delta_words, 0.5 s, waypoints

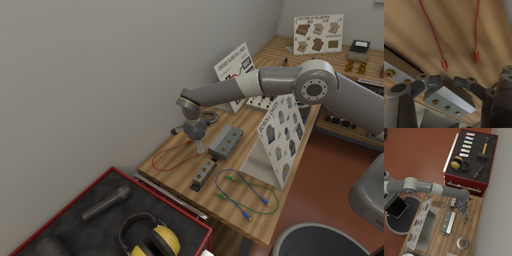R -1 716 694, 9 99 14, -21 -12 97, 23, tips 0 -26 157, 30 122 160, 0 21 159, -30 122 160. Camera 783, -3 66 75, 100 4 0

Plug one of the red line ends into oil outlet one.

R left 3 down 14 near 4 ccw 1 tipright 1 open 3t500500501i500503497m500503501r500503497
